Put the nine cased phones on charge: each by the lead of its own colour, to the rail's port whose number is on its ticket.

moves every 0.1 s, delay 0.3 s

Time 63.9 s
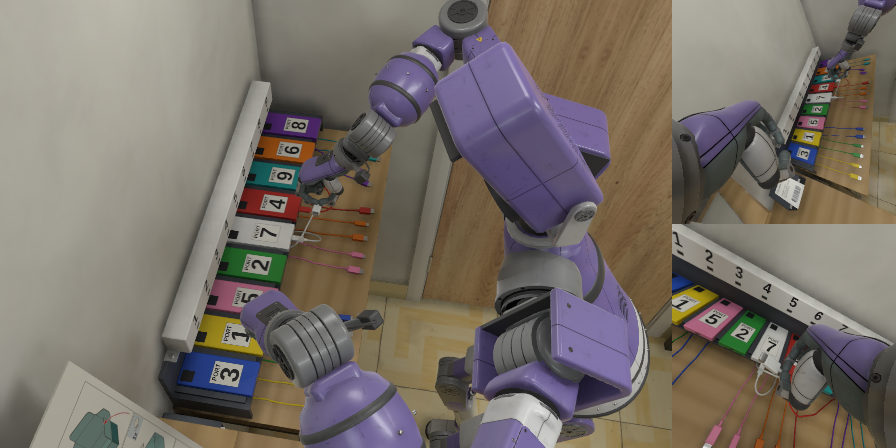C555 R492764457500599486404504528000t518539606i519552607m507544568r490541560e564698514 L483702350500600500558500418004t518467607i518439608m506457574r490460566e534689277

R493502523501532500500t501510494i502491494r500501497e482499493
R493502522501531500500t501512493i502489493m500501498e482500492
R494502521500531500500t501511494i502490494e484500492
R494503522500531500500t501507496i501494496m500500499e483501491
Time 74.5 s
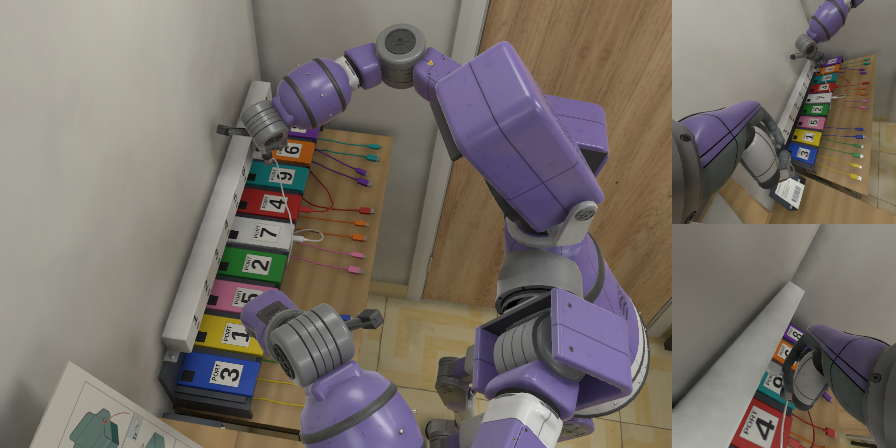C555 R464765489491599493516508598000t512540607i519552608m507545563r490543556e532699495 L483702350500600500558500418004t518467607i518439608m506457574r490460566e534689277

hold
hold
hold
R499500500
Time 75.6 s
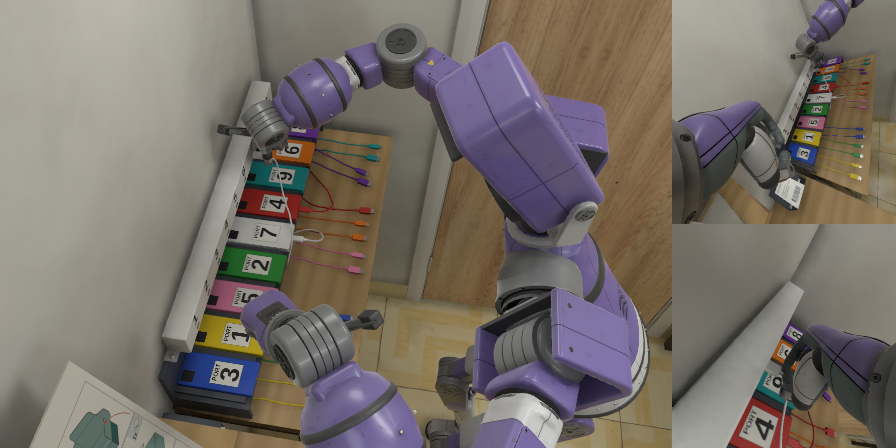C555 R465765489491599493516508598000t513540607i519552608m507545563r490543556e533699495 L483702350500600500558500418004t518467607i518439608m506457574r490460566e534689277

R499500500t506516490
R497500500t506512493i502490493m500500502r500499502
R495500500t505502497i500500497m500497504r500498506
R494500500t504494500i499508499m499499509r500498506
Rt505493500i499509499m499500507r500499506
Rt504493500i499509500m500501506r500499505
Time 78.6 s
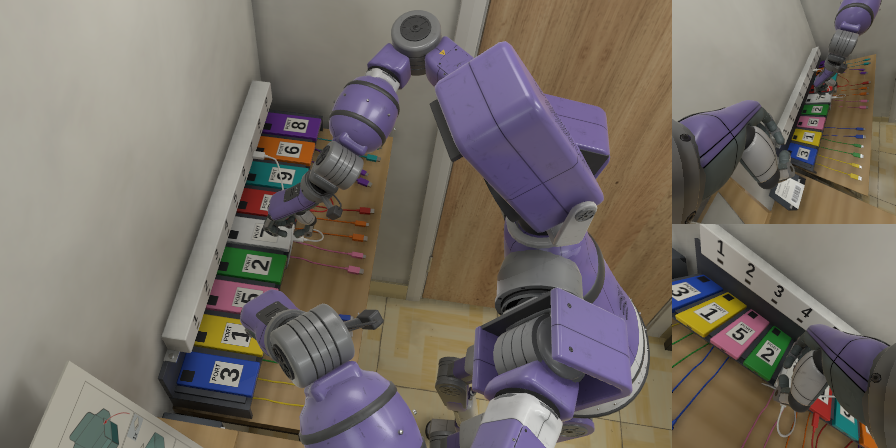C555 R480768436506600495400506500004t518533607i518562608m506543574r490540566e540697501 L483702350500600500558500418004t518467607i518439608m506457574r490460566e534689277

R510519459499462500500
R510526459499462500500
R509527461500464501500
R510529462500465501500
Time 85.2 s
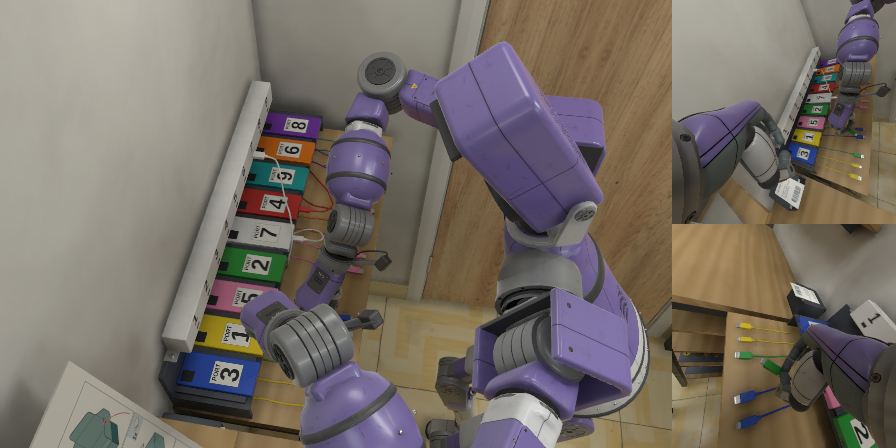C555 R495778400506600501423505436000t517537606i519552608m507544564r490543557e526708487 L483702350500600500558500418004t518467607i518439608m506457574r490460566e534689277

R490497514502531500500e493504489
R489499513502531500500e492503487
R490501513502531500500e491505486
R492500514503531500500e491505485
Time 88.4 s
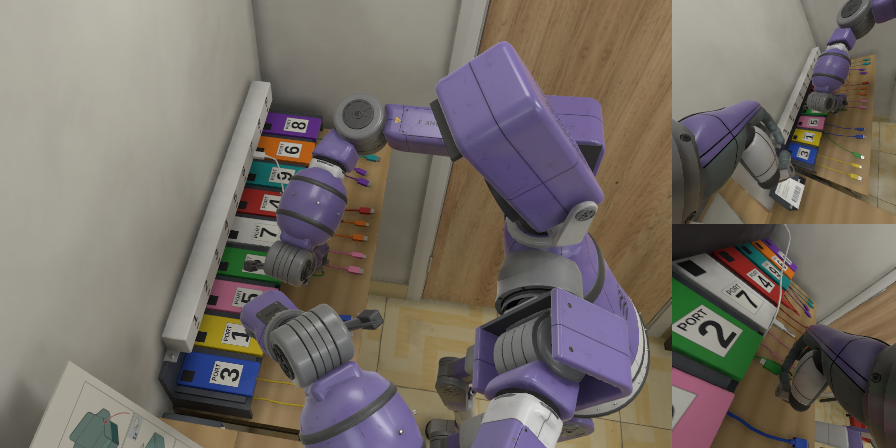C555 R488790429509599495527503596000t517537607i519552609m507545566r490542558e514712463 L483702350500600500558500418004t518467607i518439608m506457574r490460566e534689277

R495499501
R496499501
R497499500
R499498498
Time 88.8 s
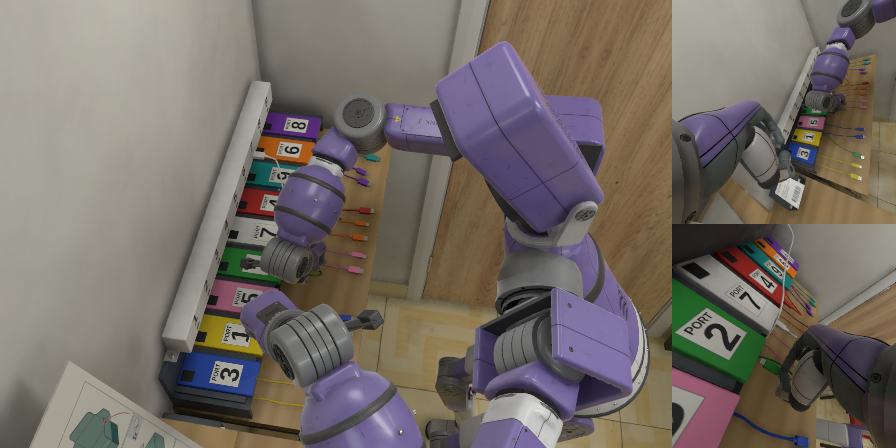C555 R486790429508599491528506596000t517537607i519552609m507545566r490542558e514712464 L483702350500600500558500418004t518467607i518439608m506457574r490460566e534689277

R500496497
R500495497
hold
R500501500
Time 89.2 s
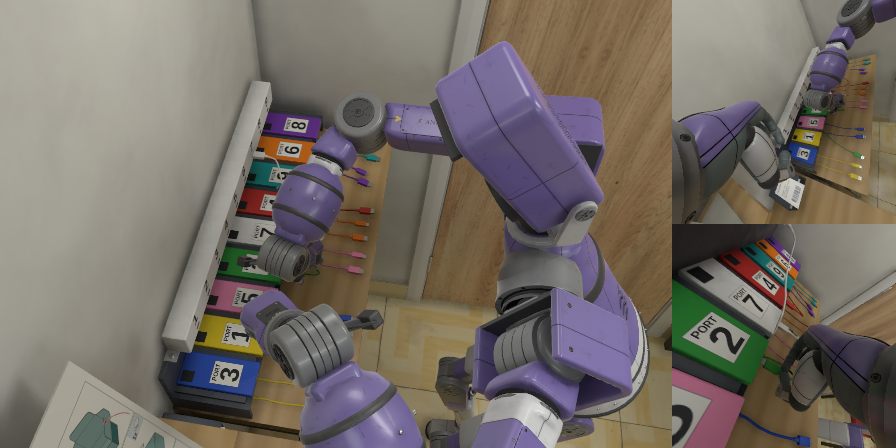C555 R485789429508599491528506596000t517537607i519552609m507545566r490542558e514712463 L483702350500600500558500418004t518467607i518439608m506457574r490460566e534689277

R500504502
R500504502
R499502502
R499499500
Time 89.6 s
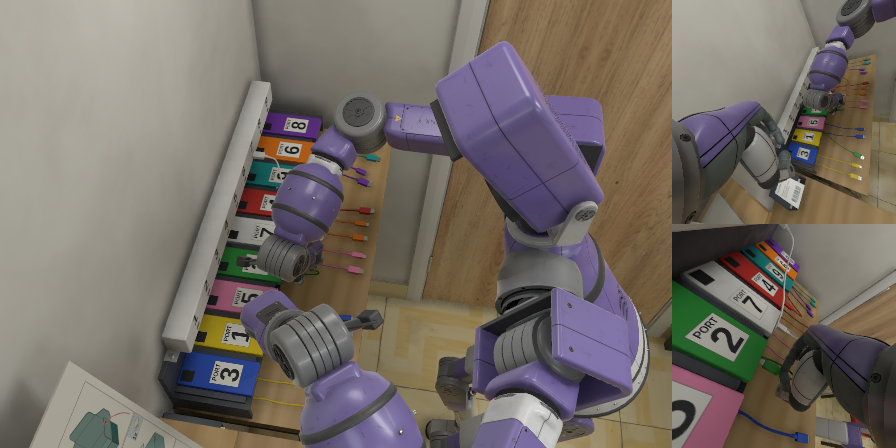C555 R485788428508599491528506596000t517537607i519552609m507545566r490542558e514712463 L483702350500600500558500418004t518467607i518439608m506457574r490460566e534689277

R499498499
R498499499
R498500501500499500500
R499499502500497501500
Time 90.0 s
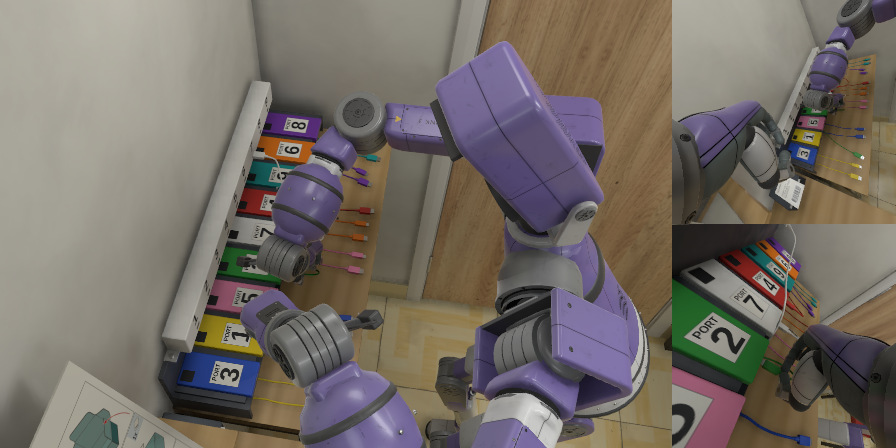C555 R485789429508599491528506596000t517537607i519552609m507545566r490542558e514712463 L483702350500600500558500418004t518467607i518439608m506457574r490460566e534689277

R498499502500495502500t501505498i501495497
R498499502501495502500t501506497i501494496m500500499r500501500
R498499502501496501500m500500498r500501499
Rt502507496i501493495r500501498
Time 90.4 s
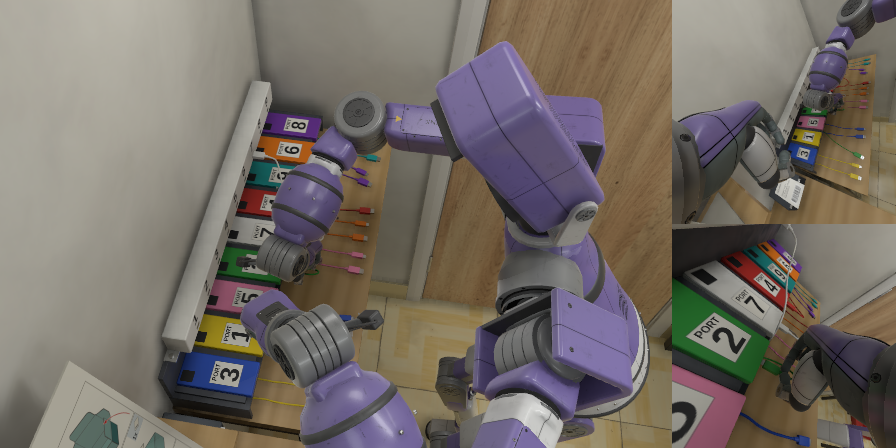C555 R485789429508599491525506597000t517537607i519552609m507545566r490542558e514711464 L483702350500600500558500418004t518467607i518439608m506457574r490460566e534689277

Rt502508496i501492495m500500498
hold
hold
Ri502492494
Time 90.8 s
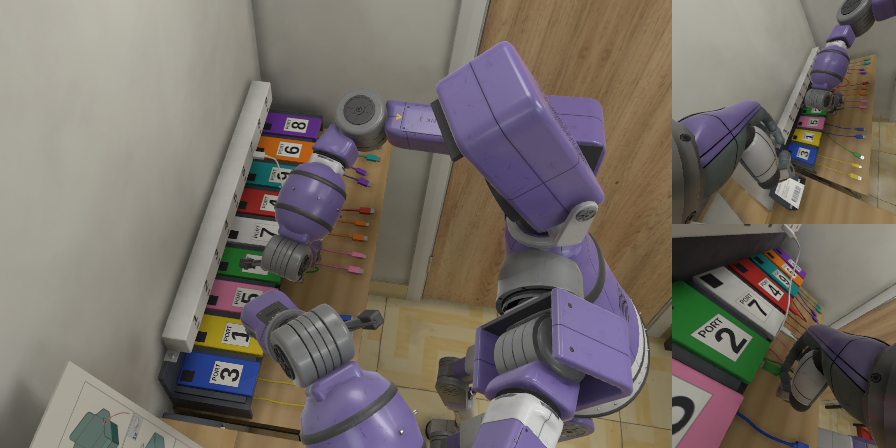C555 R484788429507599493520506598000t516537607i519552609m507545564r490543557e514711464 L483702350500600500558500418004t518467607i518439608m506457574r490460566e534689277

hold
hold
hold
hold
hold
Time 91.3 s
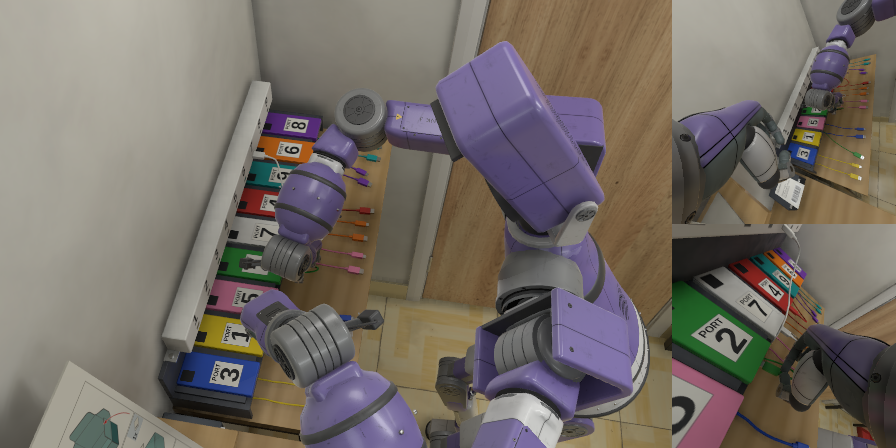C555 R484788429507599493520506598000t517537607i519553609m507545563r490543556e514711464 L483702350500600500558500418004t518467607i518439608m506457574r490460566e534689277

R500501500
R501501500
R504500499
R507500499t501506496i500494496
R507500499t501504497i500495497
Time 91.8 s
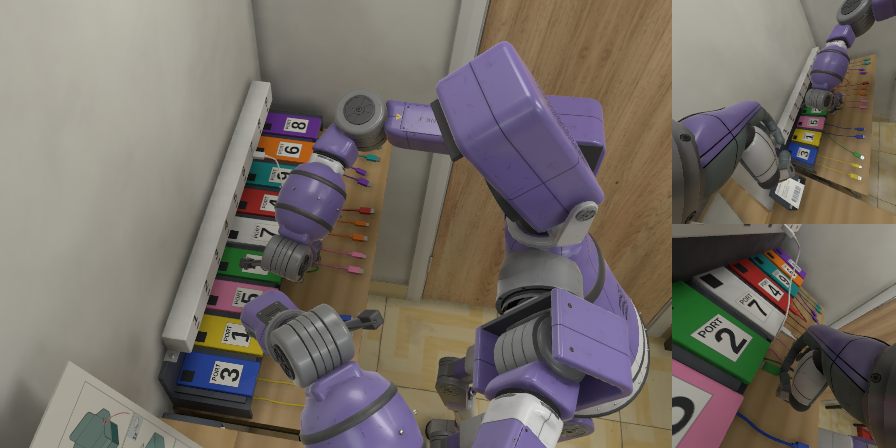C555 R484788429507599493520506598000t517537607i520552609m507545563r490543556e514711464 L483702350500600500558500418004t518467607i518439608m506457574r490460566e534689277

R505500499m500500501r500500501
R503500500t501504498m500500502r500499502
hold
Rt501504499i501497498r500500501
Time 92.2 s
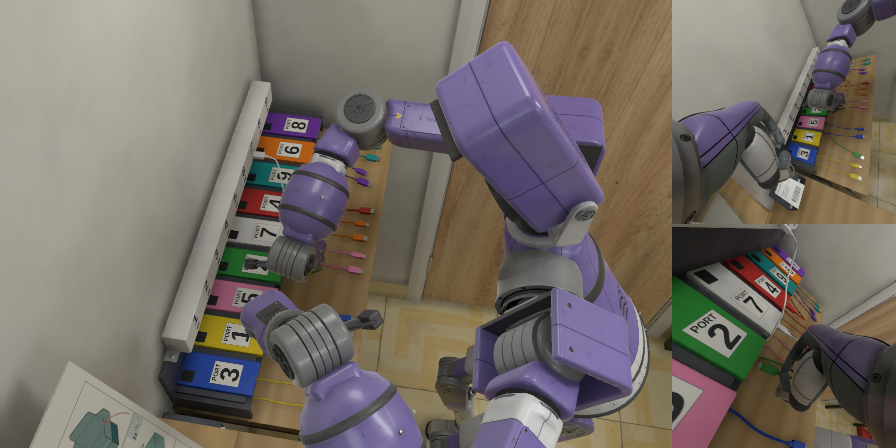C555 R487788429507599493520506598000t517538606i519551608m507545563r490543556e514711465 L483702350500600500558500418004t518467607i518439608m506457574r490460566e534689277

Rt501505498i501496497m500500499r500501499
Rt501506498i501495497
Rt501506497i501494496
Rt501507497r500500499
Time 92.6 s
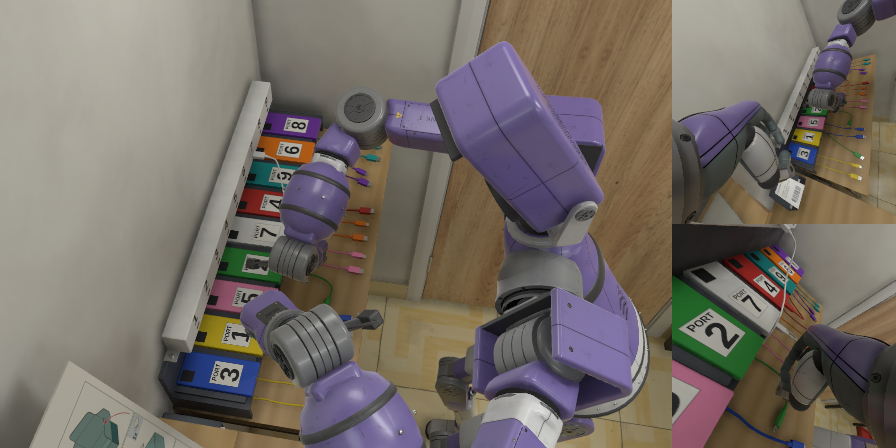C555 R487788429507599493520506598000t517539606i520550607m507545565r490542558e514711465 L483702350500600500558500418004t518467607i518439608m506457574r490460566e534689277

Rt501506497
Rt501502498i500500498m500500503r500499502
Rt500496500i499507500m500500506r500497506
Rt500492501i499511501r500498506
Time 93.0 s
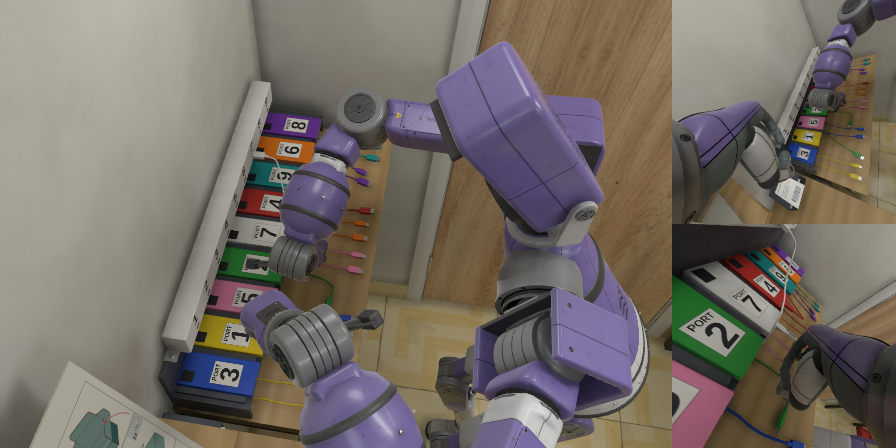C555 R487788429507599493520506598000t518540606i520550607m507544564r490543556e514711465 L483702350500600500558500418004t518467607i518439608m506457574r490460566e534689277

Ri499510501m499500506r500499506
Ri499506501m499500505r500500505
Ri499502500m500499505
R500499500t500501500i499500500
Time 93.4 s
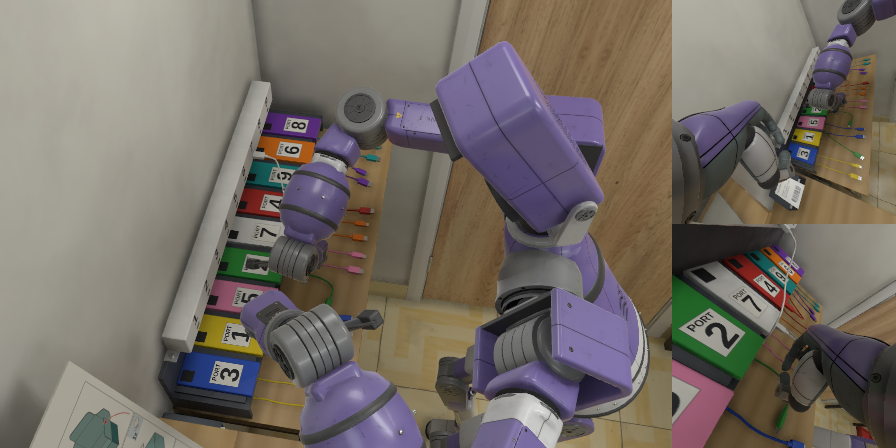C555 R487788429507599493520506598001t518535606i519558607m507544569r490540562e514711465 L483702350500600500558500418004t518467607i518439608m506457574r490460566e534689277

R501497500500499500500t500501500i499499500m500500501
R503492500500496500500
R507487499501491500500
R512482498502484500500
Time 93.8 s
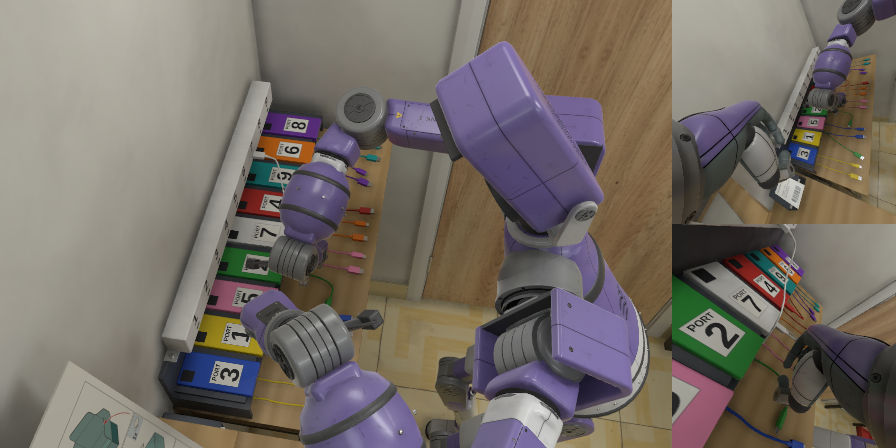C555 R487788429507599493520506598005t518533607i518562608m506543574r490540566e514711465 L483702350500600500558500418004t518467607i518439608m506457574r490460566e534689277

R515480497502479500500e500474502
R518480497503476500500e500468500
R519481496503476500500e501473500
R515486497502481500500
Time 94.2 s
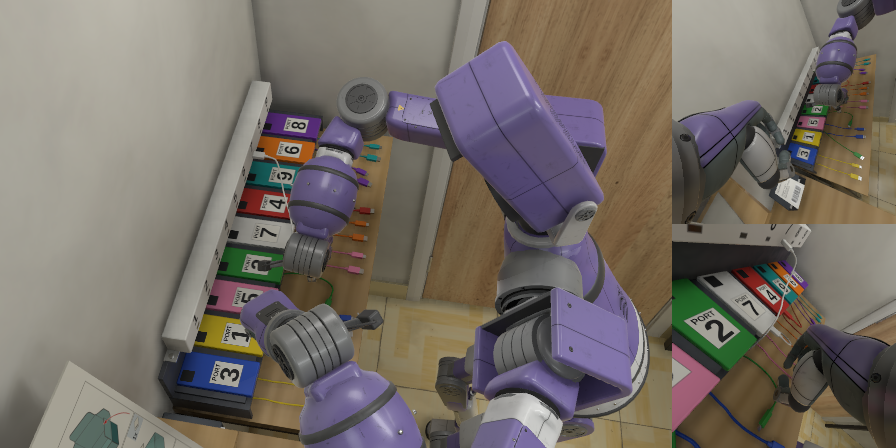C555 R492781428508600496498504600004t518533607i518561608m506544574r490540566e515704467 L483702350500600500558500418004t518467607i518439608m506457574r490460566e534689277

R511489498501485500500
R507494499501491499500
R503497500501496500500
hold
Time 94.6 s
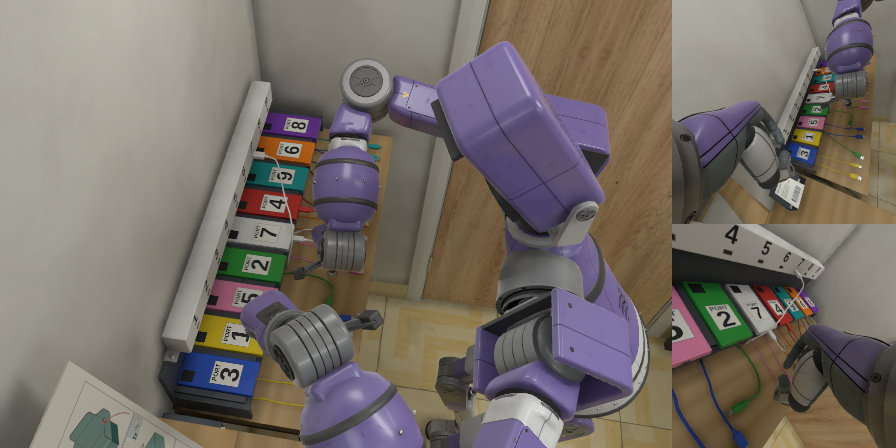C555 R498775427507600502471501596004t518533607i518561608m506544574r490540566e515696468 L483702350500600500558500418004t518467607i518439608m506457574r490460566e534688277

hold
R498499500500499500500
R496498500500497500500
R491494501500492501500
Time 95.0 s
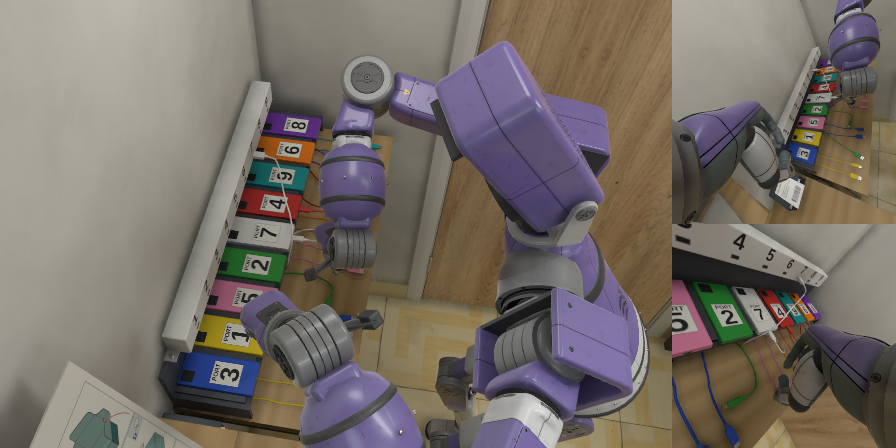C555 R500773427507600503465500594004t518533607i518561608m506544574r490540566e516694468 L483702350500600500558500418004t518467607i518439608m506457574r490460566e535688277

R485491502501485503500
R480489503501477505500
R479491504501471506500e509484515
R486499503500470507500e510489518
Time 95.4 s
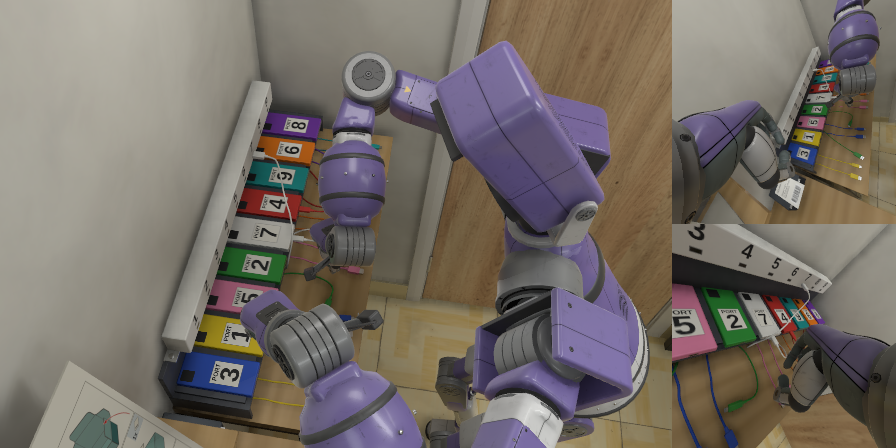C555 R496771428505600504454498589004t518533607i518561608m506544574r490540566e516692469 L483702350500600500558500418004t518467607i518439608m506457574r490460566e534688277

R495509502499472506500e510498519
R507520500499476505500e507512517
R516530498499481504500e505531517
R521536497498485503500e506545518
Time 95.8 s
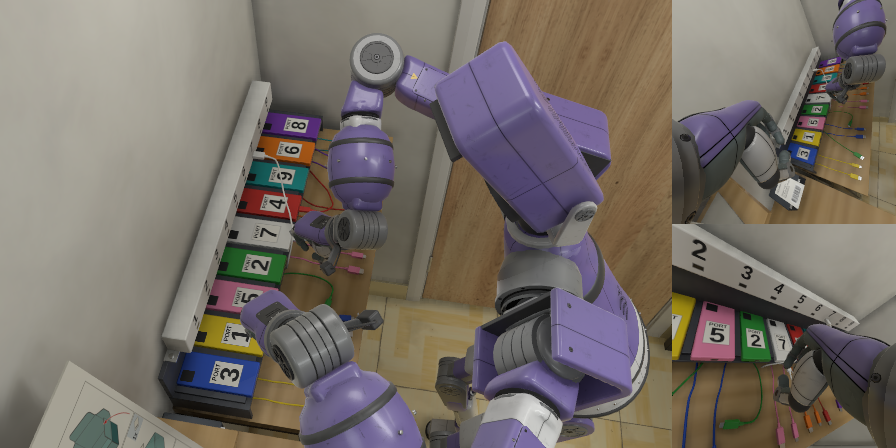C555 R489770429495600505424493565004t518533607i518561608m506544574r490540566e519688474 L483702350500600500558500418004t518467607i518439608m506457574r490460566e534689277

R522536497498488503500e508548516
R518533497499491502500e508543511
R512528498499494502500e509534508
R507522499e508526505
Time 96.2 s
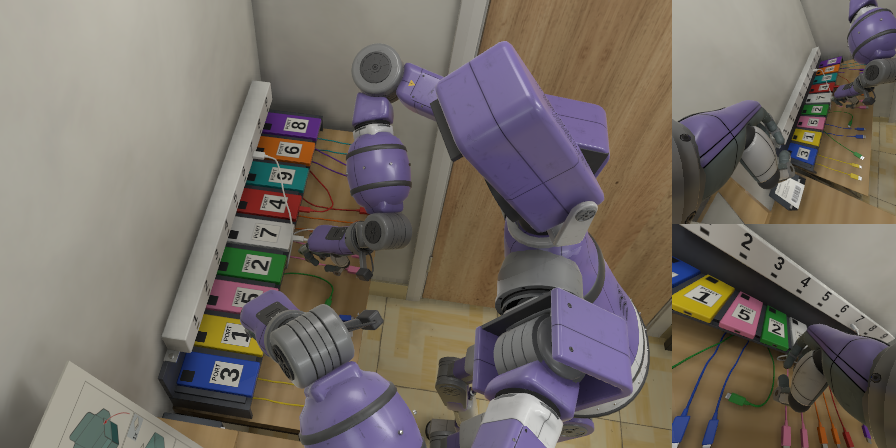C555 R497785428488599501409489540004t518533607i518561608m506544574r490540566e523704483 L483702350500600500558500418004t518467607i518439608m506457574r490460566e534689277

R503515500e506518503
R500508500500500500500e503509502
hold
hold
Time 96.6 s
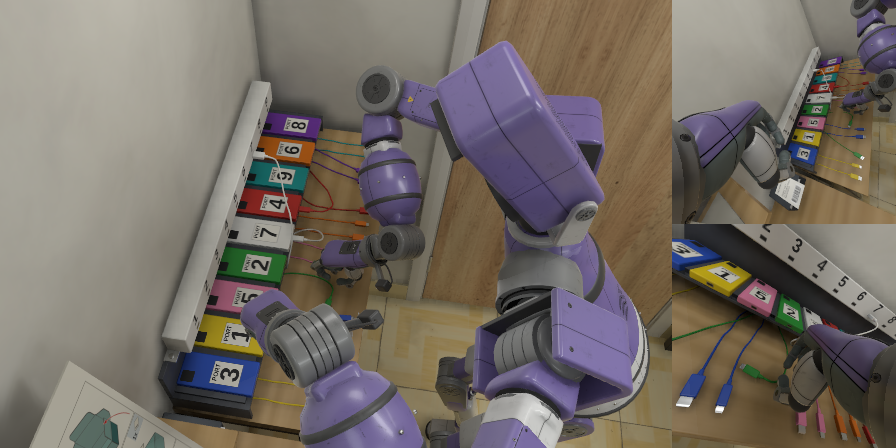C555 R500794427487599499407488535004t518533607i518561608m506544574r490540566e526714485 L483702350500600500558500418004t518467607i518439608m506457574r490460566e535688277

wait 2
R499501499
R499503497
R498505493
R496507490
R496509490
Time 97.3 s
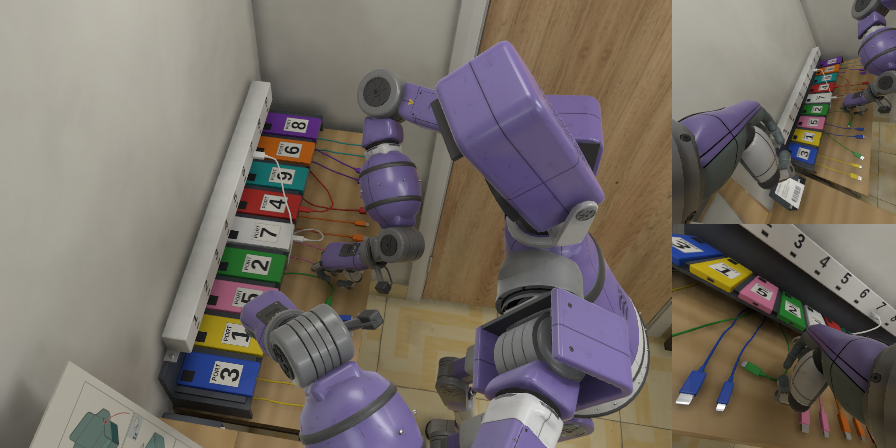C555 R500795427487599499407488535004t518533607i518561608m506544574r490540566e526717485 L483702350500600500558500418004t518467607i518439608m506457574r490460566e535688277

R497509491
R498509494
R499509497
R500507499
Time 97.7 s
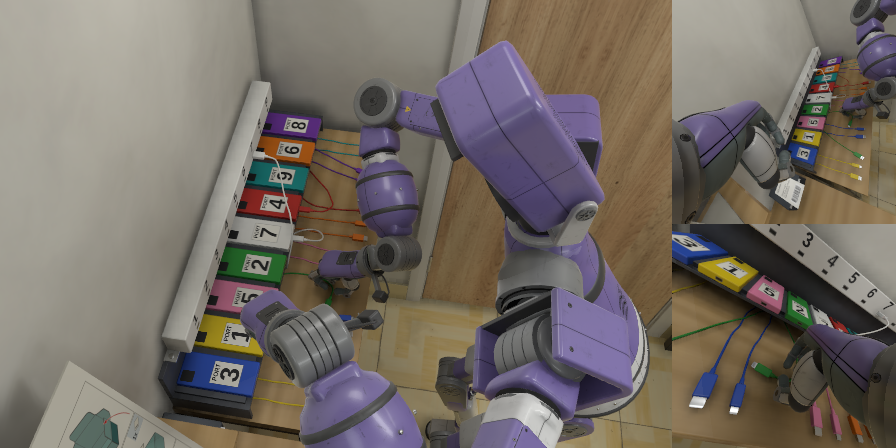C555 R499798423487599500407488535004t518533607i518561608m506544574r490540566e525720482 L483702350500600500558500418004t518467607i518439608m506457574r490460566e535688277

R500504500
hold
hold
hold
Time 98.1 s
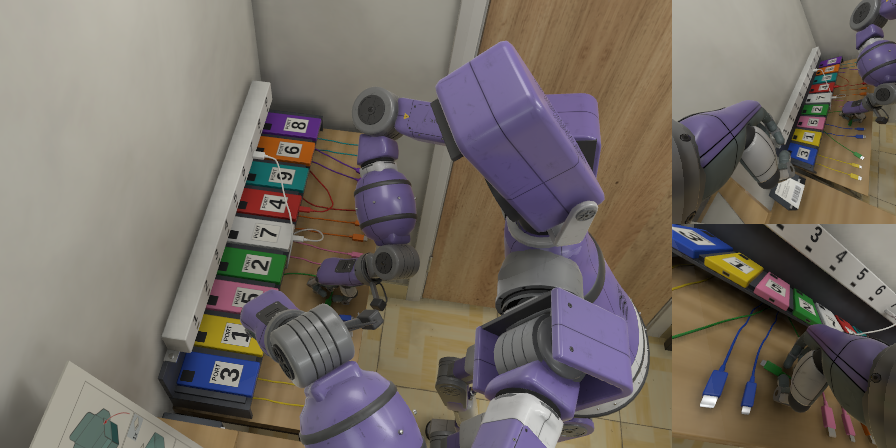C555 R498802422487599499407488535004t518533607i518561608m506544574r490540566e524723480 L483702350500600500558500418004t518467607i518439608m506457574r490460566e535688277

Rt500504500i501495500
hold
Ri501495500
Rt500502500i500495500
Ri500495500
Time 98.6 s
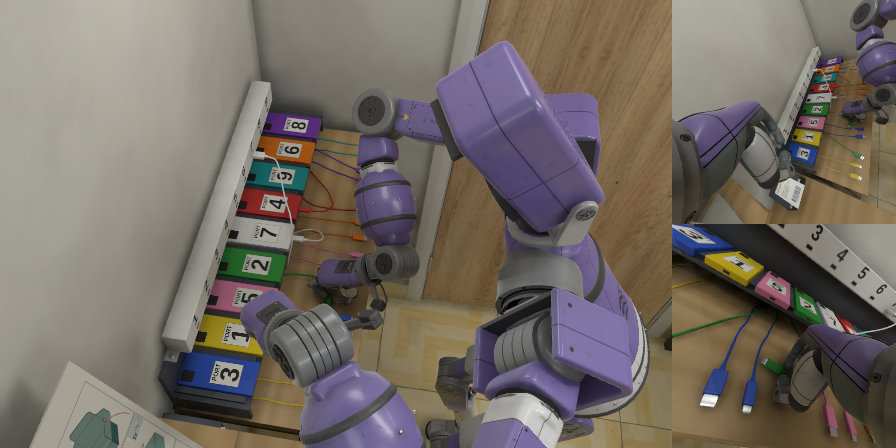C555 R498802422487599499407488535002t518535607i518559608m506544574r490540566e524723480 L483702350500600500558500418004t518467607i518439608m506457574r490460566e535688277

Rt500502500i500495500
Rt500499499i500498499
Rt500503497i501495497m500500498r500500498
Rt501506496i502493495m500500497r500500497
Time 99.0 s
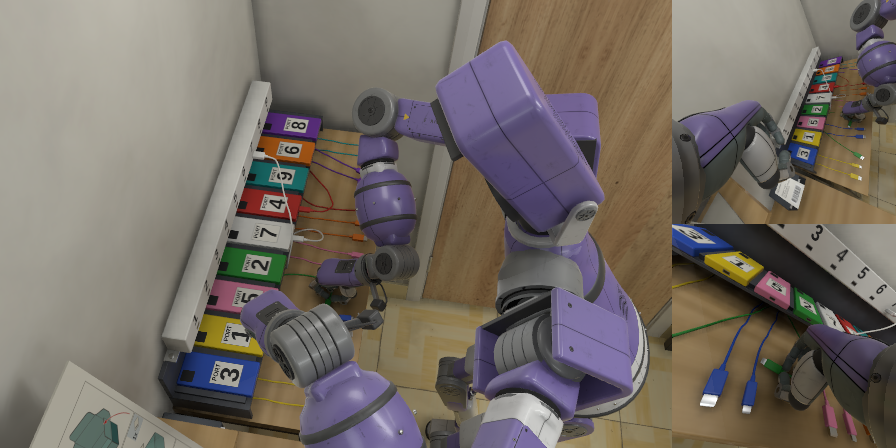C555 R498802422487599499407488535000t518537607i519555608m506544574r490540566e524723480 L483702350500600500558500418004t518467607i518439608m506457574r490460566e535688277

Ri501494497m500500497
Rt500504499i500496498m500500497r500500497
Ri500496498m500500497r500500497
Rt500503499m500500497
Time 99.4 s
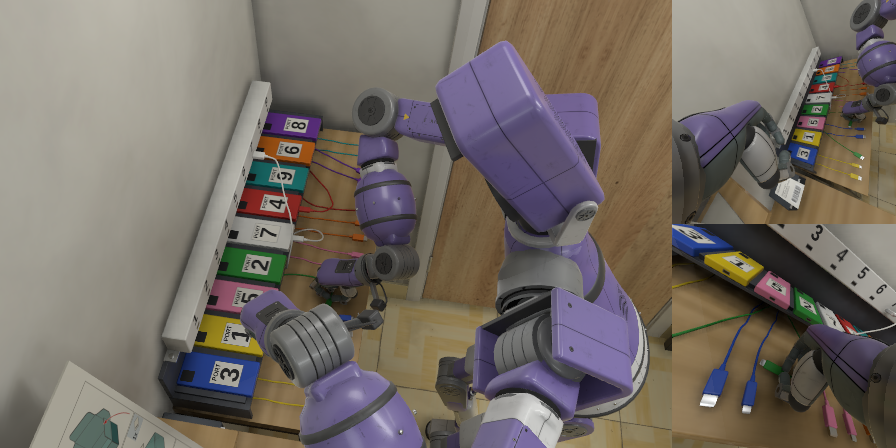C555 R498802422487599499407488535000t518537606i520552608m506544572r490540564e524723480 L483702350500600500558500418004t518467607i518439608m506457574r490460566e535688277

Ri501497498m500500497r500501497
hold
hold
hold
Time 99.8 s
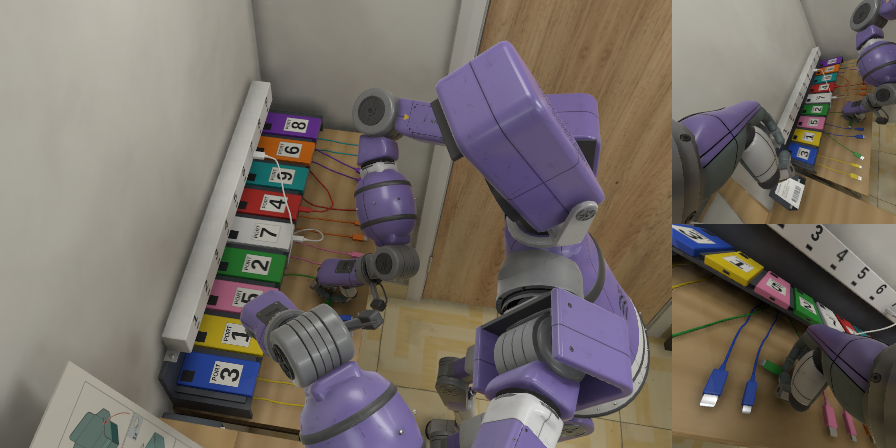C555 R498802422487599499407488535000t517537606i519552608m506544568r490540561e524723480 L483702350500600500558500418004t518467607i518439608m506457574r490460566e535688277

hold
hold
R500499500
R500495500e498495500
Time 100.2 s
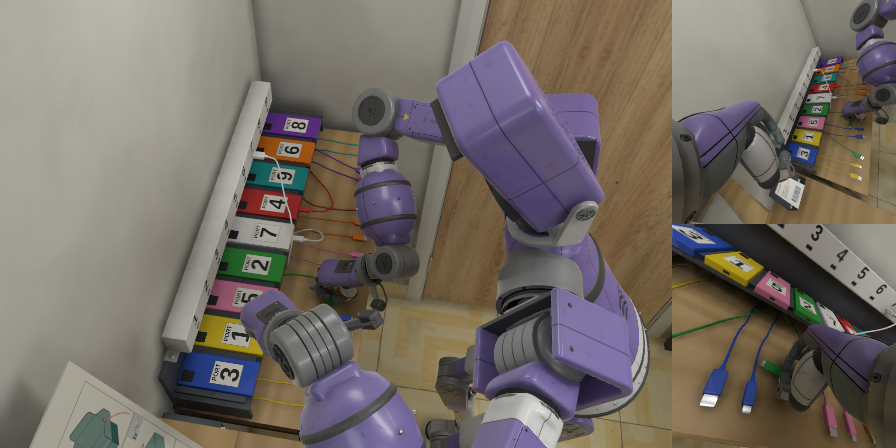C555 R498802422487599499407488535000t517537606i520553608m506544567r490541559e524723480 L483702350500600500558500418004t518467607i518439608m506457574r490460566e535688277

R500490501500501500500e498492501
R498484501500502499500e498489502
R495477501499504498500e498485503
R490471502499508496500e498481504
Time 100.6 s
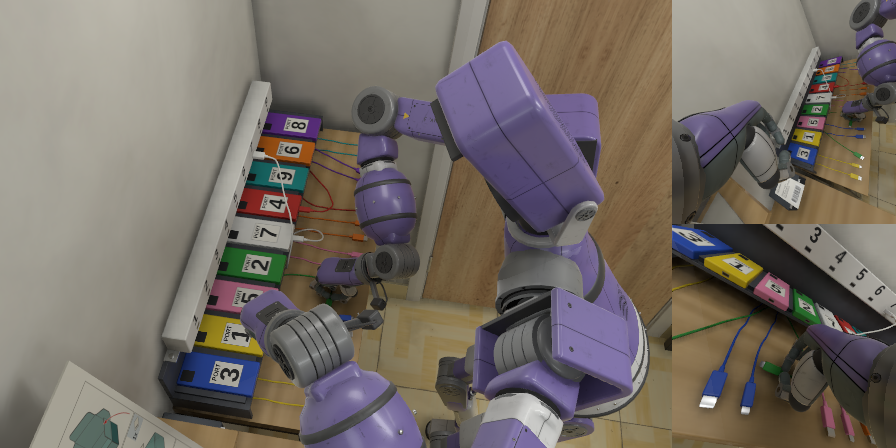C555 R498801422487599499407488535000t517537606i520553608m506544567r490541559e524722480 L483702350500600500558500418004t518467607i518439608m506457574r490460566e534689277

R485466504499513494500e498479503
R481462505497517491500e498477502
R482463505496520490500m500500499e497479501
R485467505495522490500e498484499
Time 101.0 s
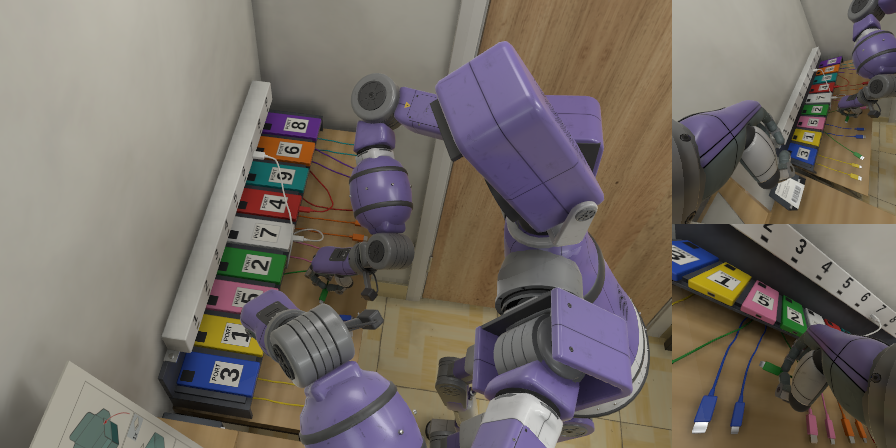C555 R494788423492600499412494547000t517537606i520553608m506544567r490541559e523714481 L483702350500600500558500418004t518467607i518439608m506457574r490460566e535688277

R492476505494523490500e499491499
R500487504493525490500e500498500
R506495504491526490500e501505502
R509501503490526491500e504509506
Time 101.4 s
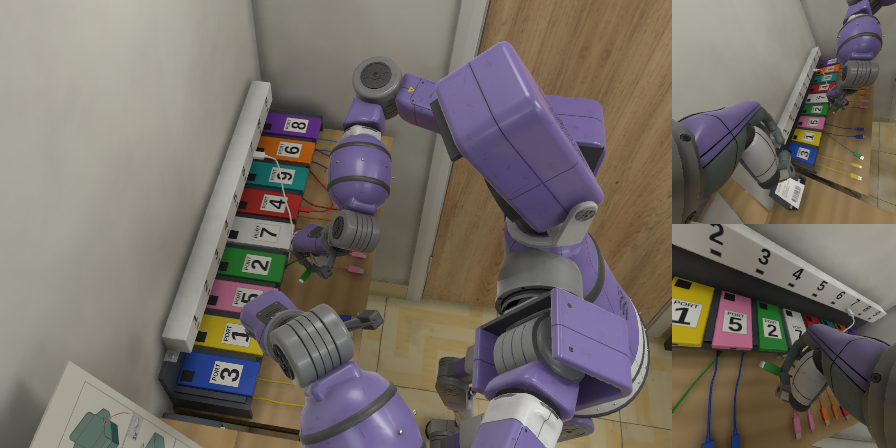C555 R489775425504600493428508569000t517537606i520553608m506544566r490541559e522708482 L483702350500600500558500418004t518467607i518439608m506457574r490460566e534689277

R509507503489526492500e506512508
R507514504489526493500e509515509
R506522505489527494500e511519511
R502525504489526496500i500496498e512520511
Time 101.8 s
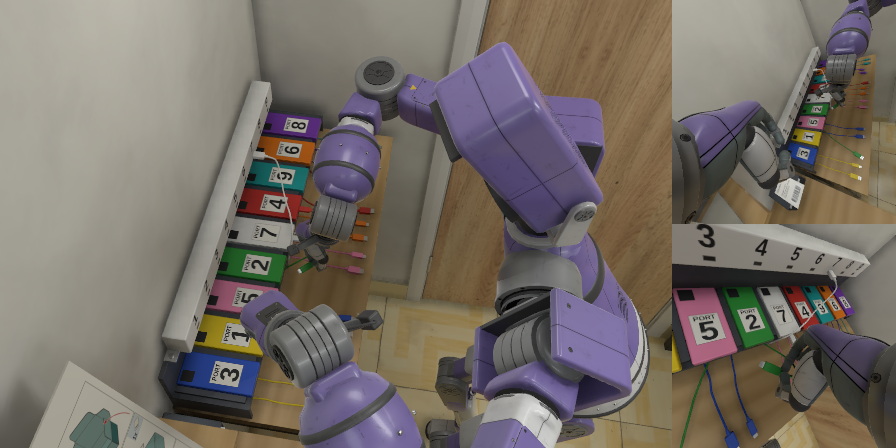C555 R492774425512596473466530589000t517537606i520553608m506544566r490541559e524710484 L483702350500600500558500418004t518467607i518439608m506457574r490460566e534689277

R499525504490523497500t501504498m500501499r500501499e511519509
R495520504493519499500e508514505
R493516503496516500500e505510502
R491511502498513500500t501503498m500500501
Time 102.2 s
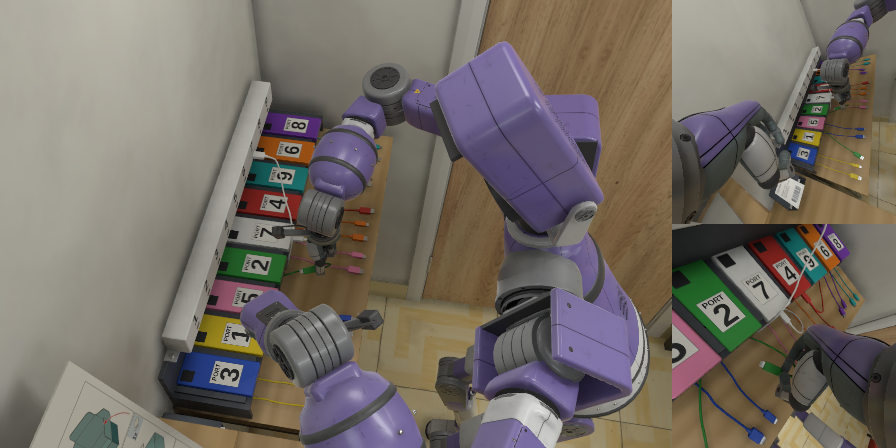C555 R493784427504589454504546589000t517537606i519552608m506544566r490542559e529718488 L483702350500600500558500418004t518467607i518439608m506457574r490460566e534689277

R491508502499509500500
R494504501500506500500
R497502500500503500500r500500501
R498501500
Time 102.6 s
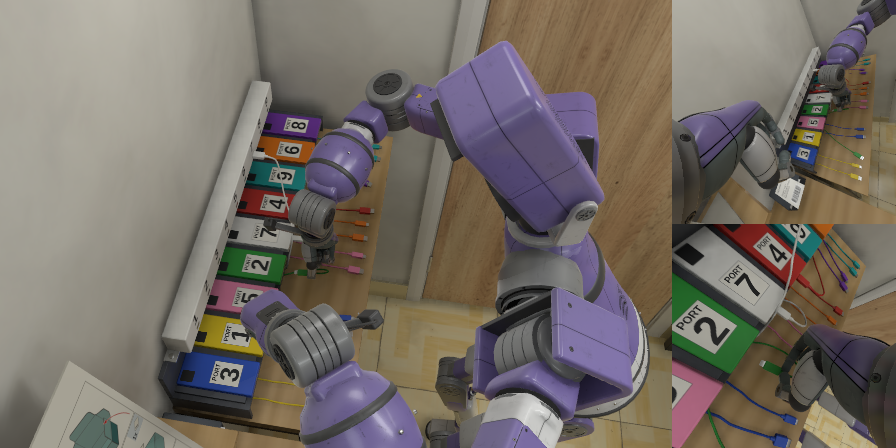C555 R489789428495587451522549584000t517537606i519552608m506544566r490542558e530722488 L483702350500600500558500418004t518467607i518439608m506457574r490460566e535689277

hold
hold
hold
hold
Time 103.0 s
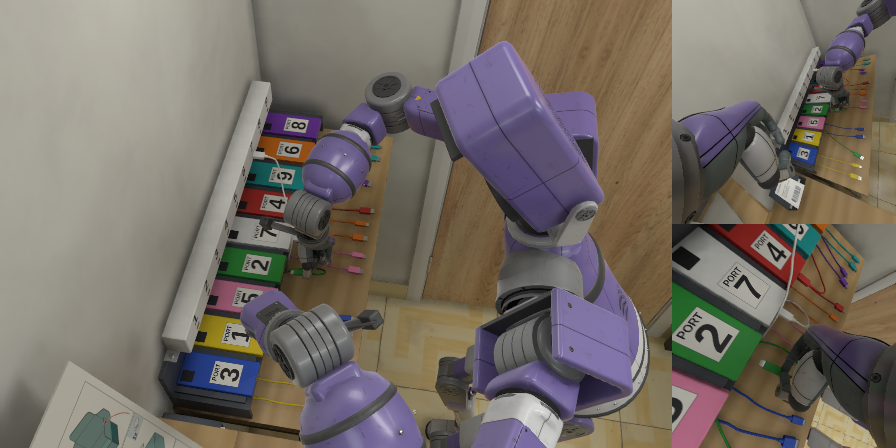C555 R488790428494587451524549584000t518537606i519552608m506544566r490542559e529722488 L483702350500600500558500418004t518467607i518439608m506457574r490460566e534689277

R499500500
R497500501
R496500501499501501500
R495500501498501501500
R496500501
R496500501499500500500
R496500501
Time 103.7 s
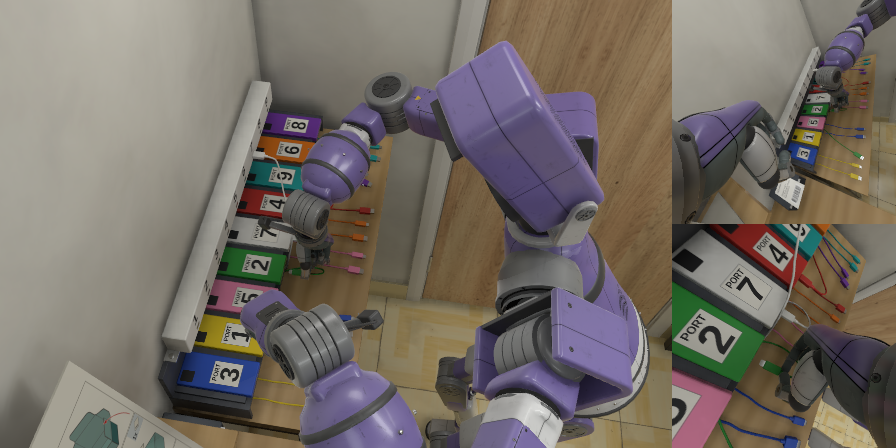C555 R487790428493586450524550583000t518537606i519552608m506544566r490542559e530722488 L483702350500600500558500418004t518467607i518439608m506457574r490460566e534689277

R496500501
R497499500
R499497500
R500495500
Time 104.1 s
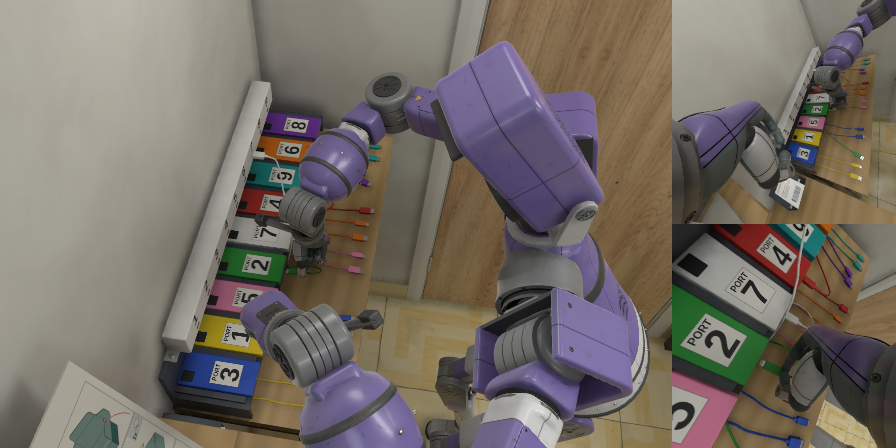C555 R485790428493586449524551582000t518537606i519552608m506544566r490542559e529722487 L483702350500600500558500418004t518467607i518439608m506457574r490460566e534689277

R500495500
hold
R499501500
R499503500
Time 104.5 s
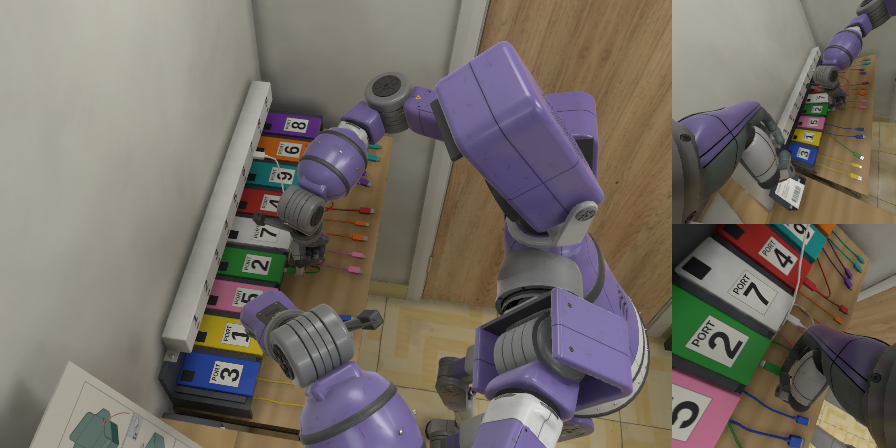C555 R485789428493586449524551582000t518537606i519552608m506544566r490542559e529722487 L483702350500600500558500418004t518467607i518439608m506457574r490460566e534689277

R499504500
hold
R499500501
R498498501t501505498m500500499r500500499
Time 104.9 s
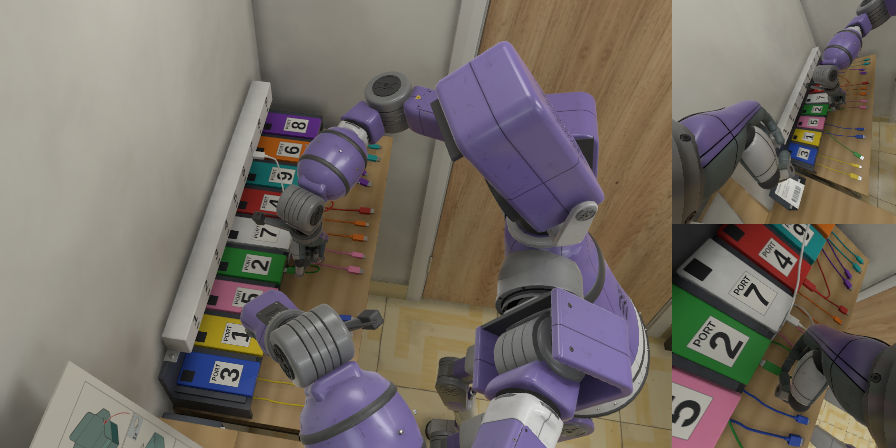C555 R484789428493586449524551582000t518537606i519552608m506544566r490542559e529722487 L483702350500600500558500418004t518467607i518439608m506457574r490460566e534689277

Ri501495497r500500498
R497500500500500501500t501506498i501494497m500500498
R497500500500500504500t501507497i501494496r500501498
R498500500501501506500t501508496i501493495m500501498
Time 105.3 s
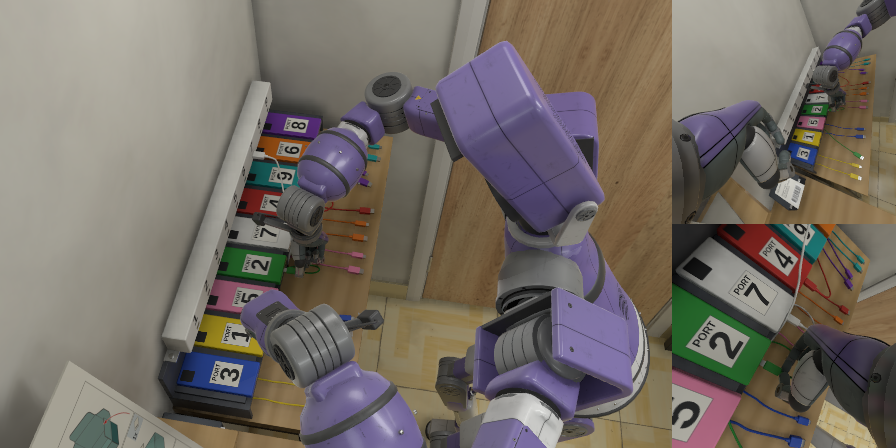C555 R484789428493586449524551582000t517537606i519552608m506544566r490542559e529722487 L483702350500600500558500418004t518467607i518439608m506457574r490460566e534689277

R498501500501501506500
R498501500501501504500
hold
hold
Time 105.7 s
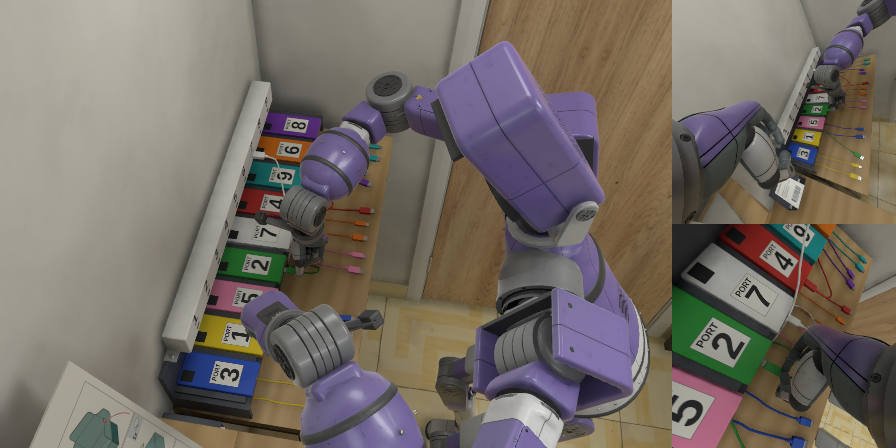C555 R484789428488586450522552583000t517537606i519552608m506545564r490543556e530722488 L483702350500600500558500418004t518467607i518439608m506457574r490460566e534689277

R498500501500500501500
hold
hold
hold
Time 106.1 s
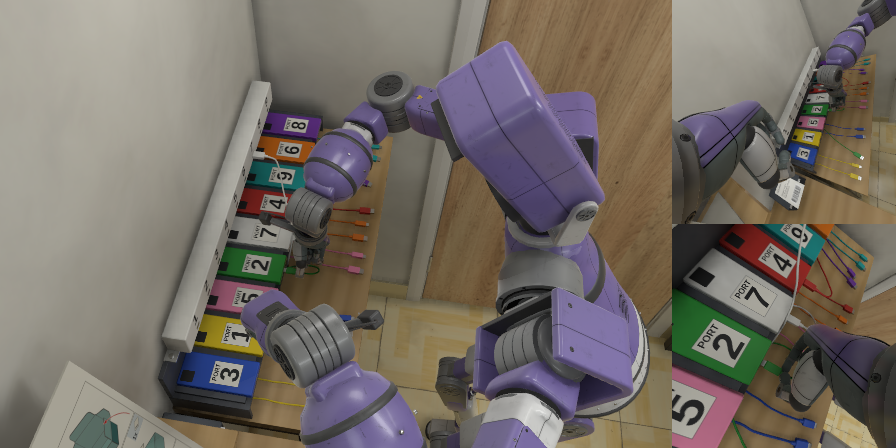C555 R484789428485586450521552583000t517537606i519553608m506545563r490543556e530722488 L483702350500600500558500418004t518467607i518439608m506457574r490460566e534689277

R497500500t502509495i502491494
R495500501t503513492i503487491
R493500501500500499500t503514492i503486491
R492500502
